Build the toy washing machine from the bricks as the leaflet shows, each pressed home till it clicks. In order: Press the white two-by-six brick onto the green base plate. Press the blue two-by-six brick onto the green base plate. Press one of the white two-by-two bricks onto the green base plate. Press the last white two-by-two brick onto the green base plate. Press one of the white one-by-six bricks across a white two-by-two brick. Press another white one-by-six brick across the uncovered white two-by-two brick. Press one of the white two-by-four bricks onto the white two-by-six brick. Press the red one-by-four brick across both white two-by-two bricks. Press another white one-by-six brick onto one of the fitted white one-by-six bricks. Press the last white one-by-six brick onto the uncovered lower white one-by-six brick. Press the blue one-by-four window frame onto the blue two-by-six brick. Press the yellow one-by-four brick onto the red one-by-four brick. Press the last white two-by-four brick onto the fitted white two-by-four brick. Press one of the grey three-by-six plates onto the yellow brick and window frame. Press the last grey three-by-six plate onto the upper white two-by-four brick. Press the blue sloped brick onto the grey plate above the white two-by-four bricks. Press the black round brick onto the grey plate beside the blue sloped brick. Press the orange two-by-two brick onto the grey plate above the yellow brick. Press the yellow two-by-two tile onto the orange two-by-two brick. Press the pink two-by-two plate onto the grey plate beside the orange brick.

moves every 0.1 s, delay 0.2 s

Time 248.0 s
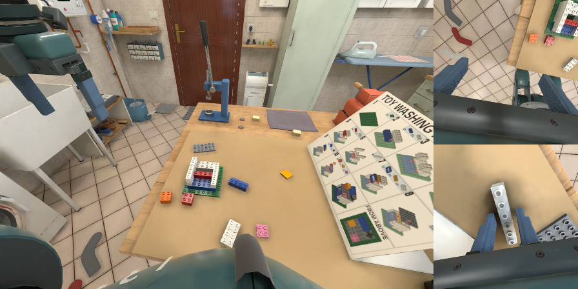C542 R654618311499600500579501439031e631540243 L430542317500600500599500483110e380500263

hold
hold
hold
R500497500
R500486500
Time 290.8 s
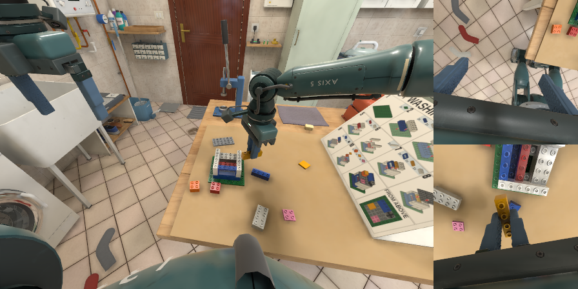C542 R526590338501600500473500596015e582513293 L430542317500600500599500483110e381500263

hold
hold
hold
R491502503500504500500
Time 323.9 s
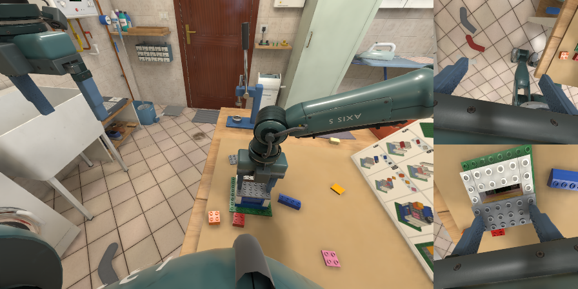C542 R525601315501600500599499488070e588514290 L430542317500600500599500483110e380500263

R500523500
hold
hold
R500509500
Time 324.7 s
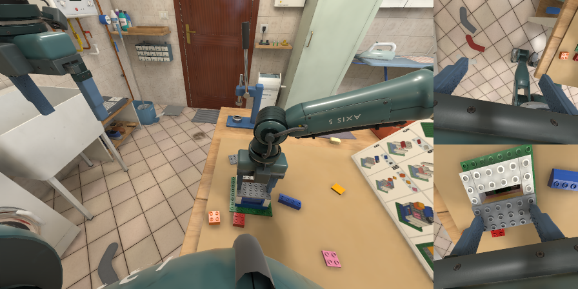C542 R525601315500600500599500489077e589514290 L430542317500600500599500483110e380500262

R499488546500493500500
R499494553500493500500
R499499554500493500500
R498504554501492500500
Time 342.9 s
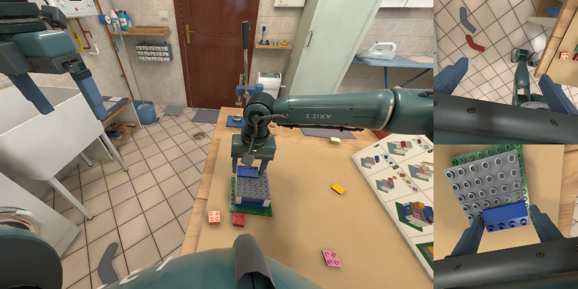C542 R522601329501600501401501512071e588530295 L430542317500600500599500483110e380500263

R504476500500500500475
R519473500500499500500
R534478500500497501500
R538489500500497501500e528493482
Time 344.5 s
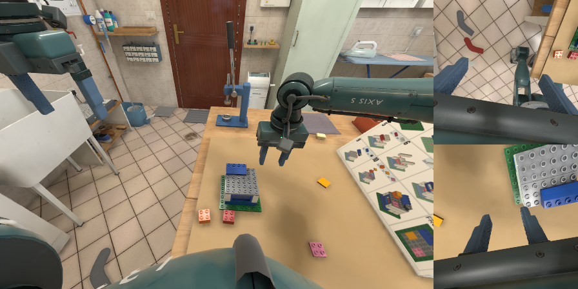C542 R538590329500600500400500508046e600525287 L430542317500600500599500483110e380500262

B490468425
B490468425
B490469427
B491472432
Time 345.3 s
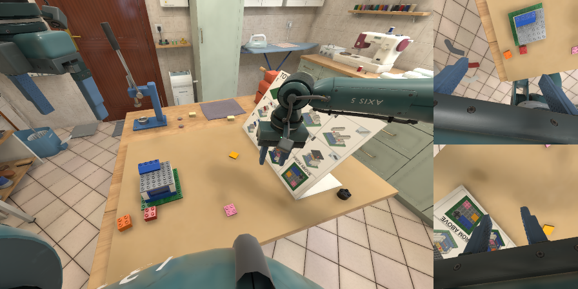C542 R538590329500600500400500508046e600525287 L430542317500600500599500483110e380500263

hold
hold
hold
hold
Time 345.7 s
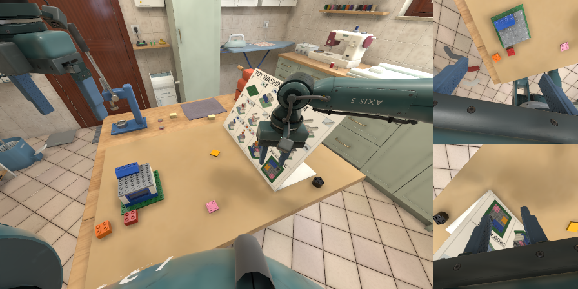C542 R538590329500600500400500508046e600525287 L430542317500600500599500483110e380500263

hold
hold
hold
R510502495502499500500
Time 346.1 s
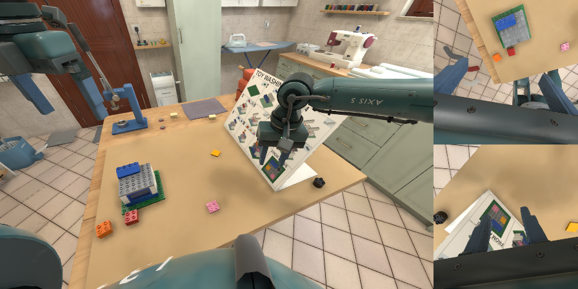C542 R538590329500600500400500508046e600525287 L430542317500600500599500483110e380500263

R522504489503499500500
R534507483505499500500
R541508480506498499500
R545510479507497499500
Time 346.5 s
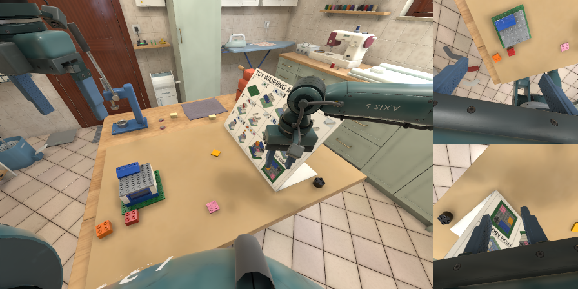C542 R544591326500600503400500507046e604525283 L430542317500600500599500483110e380500263

R546510481506497499500
R547511483506498500500e531508453
R548512487506498500500
R547514495507498499500
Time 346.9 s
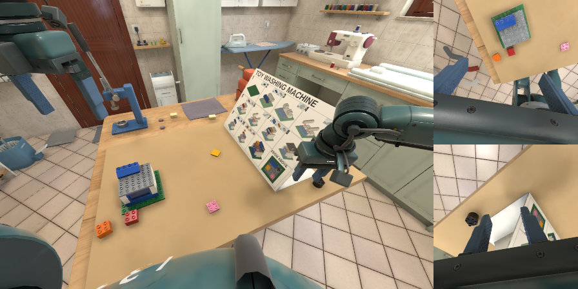C542 R563595318500599513400500503046e620529267 L430542317500600500599500483110e380500263

R545516506507498499500
R534517524506498499500
R523517537506498500500
R512517536505498500500
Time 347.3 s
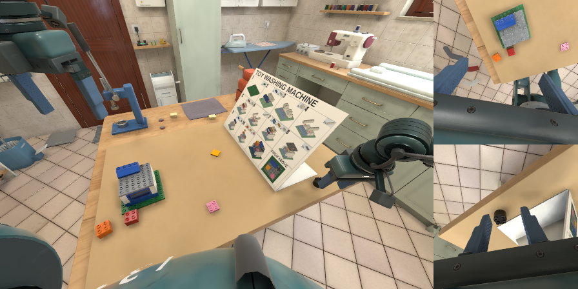C542 R582602318500597523400500500046e629534249 L430542317500600500599500483110e380500263

R508515527505498500500
R503509515
hold
R499500501
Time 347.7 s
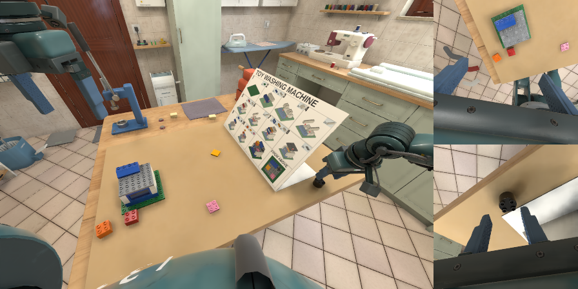C542 R588608331499596529400500497046e628537253 L430542317500600500599500483110e380500262

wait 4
R499499500
hold
hold
hold
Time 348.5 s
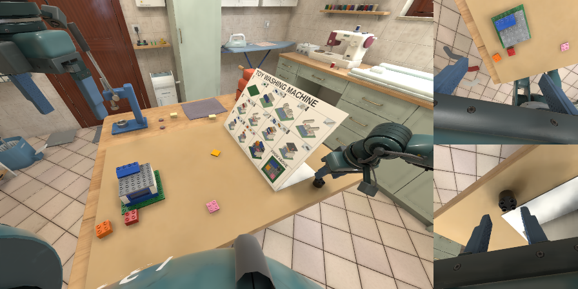C542 R587609331499596530400500497046e628537254 L430542317500600500599500483110e380500263

R497502502
R495504503
R496507502
R499510500
R500514500e499501503
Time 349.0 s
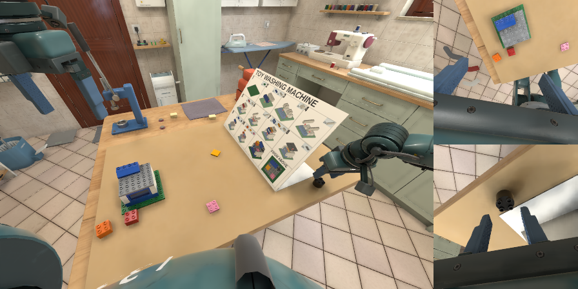C542 R586609332499596530400500497046e627537255 L430542317500600500599500483110e380500263

R500516500
R500514500
R500511500
R500508500
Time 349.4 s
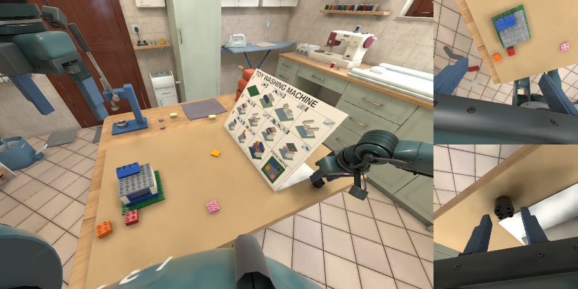C542 R586615332499596530400500497046e627539256 L430542317500600500599500483110e380500263

R500505500
hold
hold
R500500500500501500460
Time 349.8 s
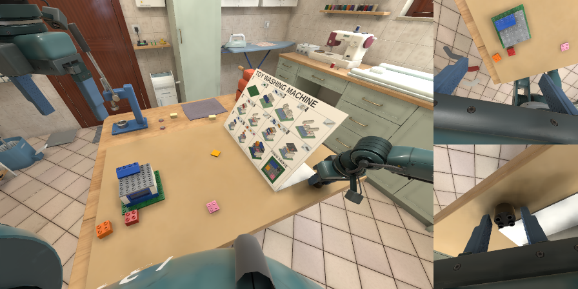C542 R586619332499596530400500497046e627540257 L430542317500600500599500483110e380500263

R500500500500501500460
R500500500500500500460
R500500500500500500464
hold
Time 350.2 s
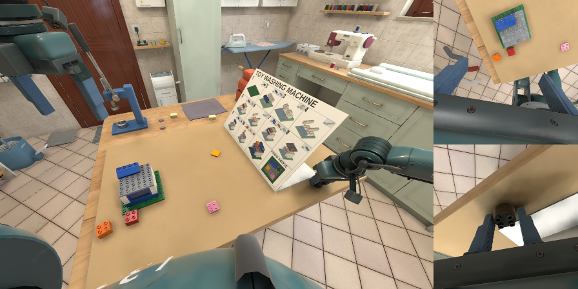C542 R586619332499596530400500498032e627540257 L430542317500600500599500483110e380500263

hold
R501499500
R503491501500502500500
R507483503500505500500
R514482507500510500500
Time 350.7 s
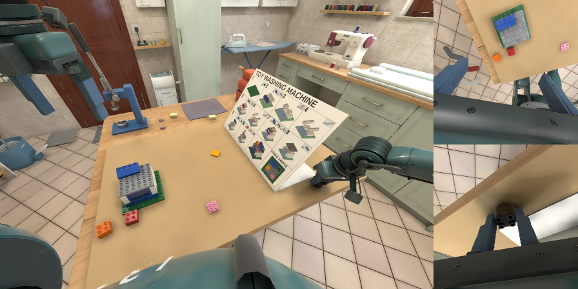C542 R586618332499596530400500498030e627540257 L430542317500600500599500483110e380500263

R521487510500515500500
R525493512500518500500
R526496512500518500500
R527498512500517500500
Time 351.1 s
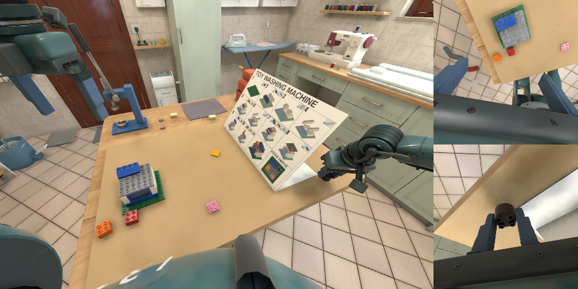C542 R593612335504596529401500515030e627538256 L430542317500600500599500483110e380500263

R527499512500517500500
R527500513500518500500
R526501512500518500500
R526503512500518500500e495498509
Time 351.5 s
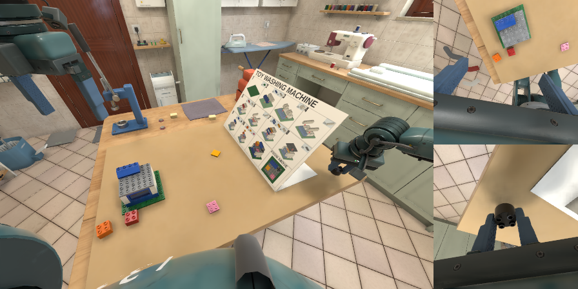C542 R604611341511596527408500540030e626538258 L430542317500600500599500483110e380500263

R525506511500517499500
R522509510500516499500
R517513507500514500500
R510513504500509500500
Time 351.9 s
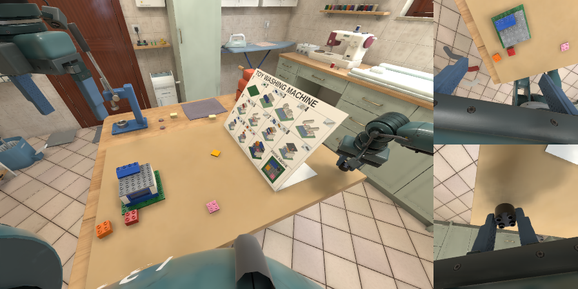C542 R615613346518596523421500562030e624538262 L430542317500600500599500483110e380500263

R503511502
R500508500
R500504500
R500502500
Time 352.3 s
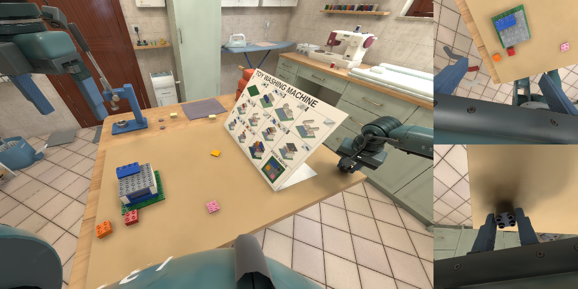C542 R618618347521596521429500570030e622541266 L430542317500600500599500483110e380500263

hold
hold
R500500500500500500515
hold
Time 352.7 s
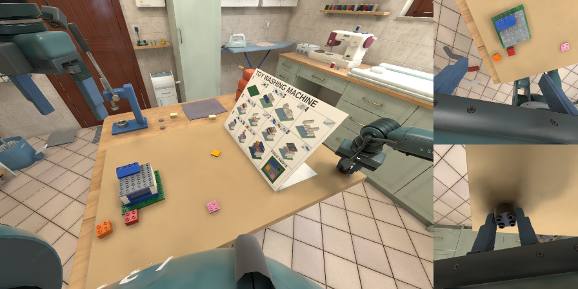C542 R618619347521596521429500570030e622541266 L430542317500600500599500483110e380500263

hold
hold
R500498500
R500491500
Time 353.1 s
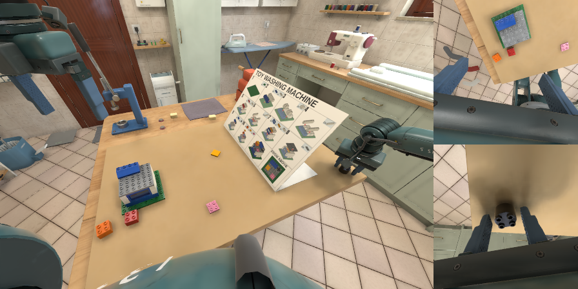C542 R618619347521596521429500570045e622541266 L430542317500600500599500483110e380500263

R500484500500500501500
R499483499497500503500
R498486498494500506503
R499490499491500509500
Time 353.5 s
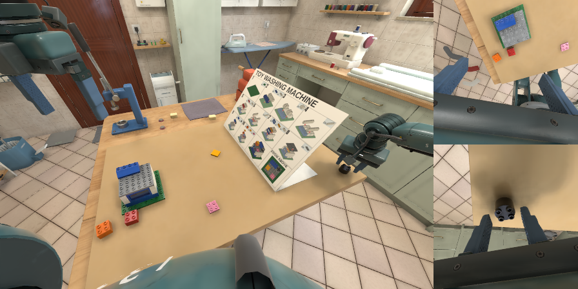C542 R618614347520596521429500570045e622540265 L430542317500600500599500483110e380500263

R499493499489500510500
R499496499489500510500
R500497500490500510500
R500498500494500507500
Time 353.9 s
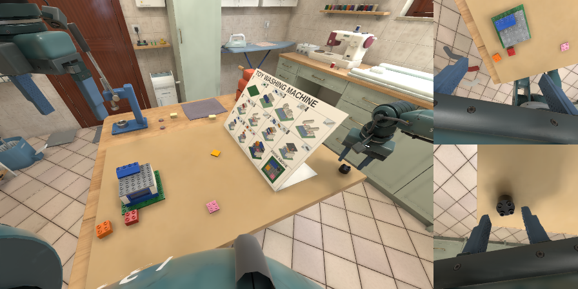C542 R617610347508599507429500570048e620539268 L430542317500600500599500483110e380500263

hold
R500500500
hold
R500501500
R500505500
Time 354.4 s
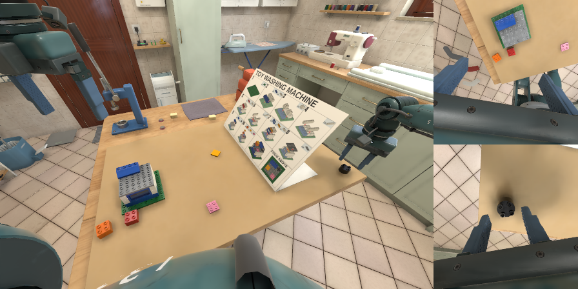C542 R617609347500600500429500570048e618540272 L430542317500600500599500483110e380500263

R499510500
R499514500
R500515500
R501514500
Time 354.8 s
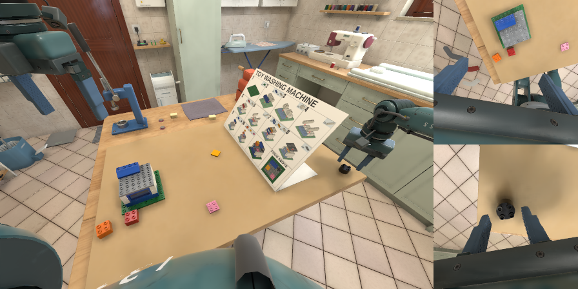C542 R617612347500600500429500570048e617541273 L430542317500600500599500483110e380500263

R500512500
R500508500
R500504500
R500502500
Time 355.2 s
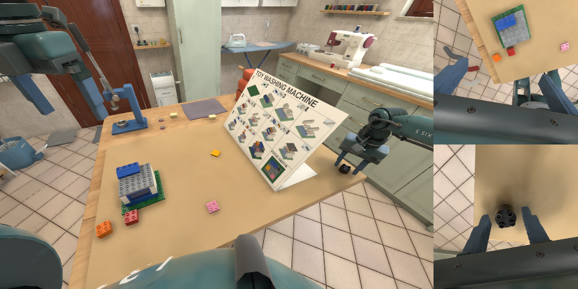C542 R617618347500600500429500570048e617544273 L430542317500600500599500483110e380500263

hold
R500500500500500500460
R500500500500500500460
R500500500500500500460
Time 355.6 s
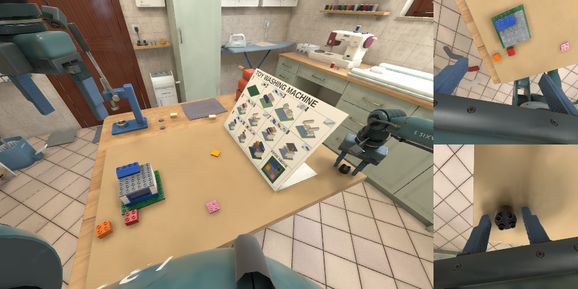C542 R617618347500600500429500570048e617544273 L430542317500600500599500483110e380500263

R500500500500500500465
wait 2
R500498500
R500487500500501500500
R500472500500503500500
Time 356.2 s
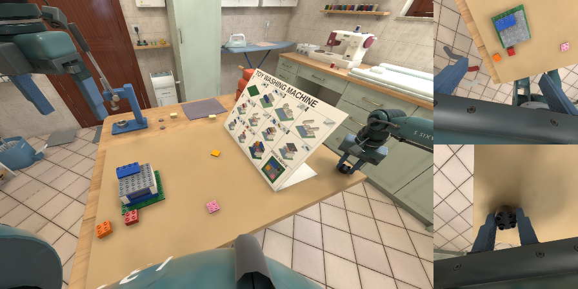C542 R617618347500600500429500570030e617544273 L430542317500600500599500483110e380500263

R499458499500505500500
R498449498500507500500e503474495
R496445496500508500500e503473494
R494445493499508500500
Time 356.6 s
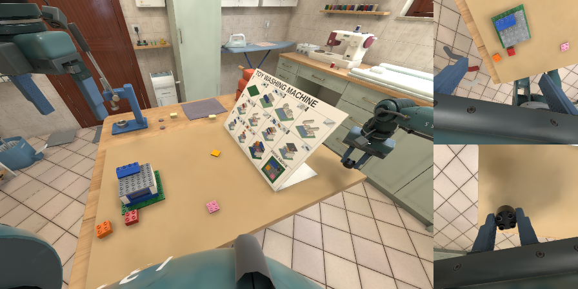C542 R617608346500600500431500573030e618540272 L430542317500600500599500483110e380500263

R490447489499508500500
R487449486500508501500
R482452481500508501500
R477457476500507500500
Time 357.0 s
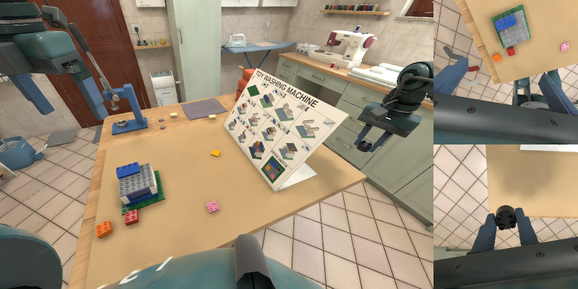C542 R615585344500600500440500580030e619529268 L430542317500600500599500483110e380500263

R471467470499507500500
R466476465499508500500
R463487462500508501500e509494478
R460495462500508501500
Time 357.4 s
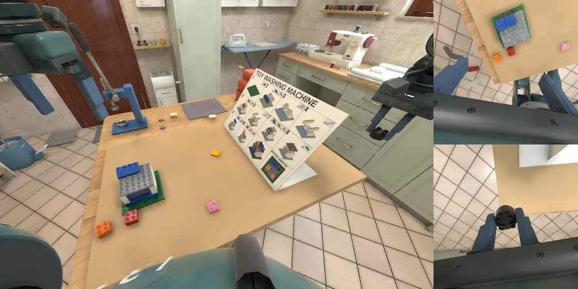C542 R605567334500600500450500586030e622523261 L430542317500600500599500483110e380500263

R456499467499508501500
R452501474499508501500
R447501486499507501500
R445501498500507501500e484486524
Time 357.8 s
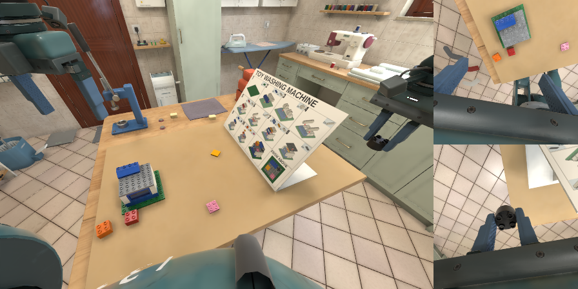C542 R589563319500600501460500592030e625521253 L430542317500600500599500483110e380500263

R446501511500508501500e476483533
R450500522500508500500e470484538
R454500531500508501500e465488541
R457501536500507501500
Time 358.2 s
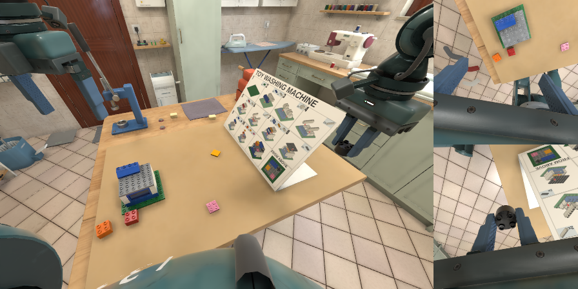C542 R567563316500600500471500596030e619516262 L430542317500600500599500483110e380500263

R460502538500507501500
R461503540500508500500
R463507541501508500500
R464513540501508500500
